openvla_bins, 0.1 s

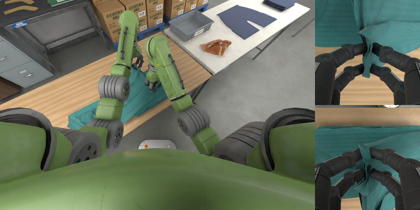R -18 -107 629, -6 45 89, -80 51 -31, 3, tips 18 -10 144, 18 9 144, -18 9 144, -18 -10 144. L -144 -254 695, -6 44 89, -80 52 -31, 2, tips 19 11 144, 18 -7 143, -18 -8 143, -18 9 144. Base. Head 0 66. Camera 1520, 0 -40 -91

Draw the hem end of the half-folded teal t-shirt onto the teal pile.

129 128 129 128 128 128 0 128 128 128 128 128 128 128 128 128 128 128 128 130 128 129 128 128 128 0 128 128 128 128 128 128 128 128 128 128 128 128 128 128 128 128 128
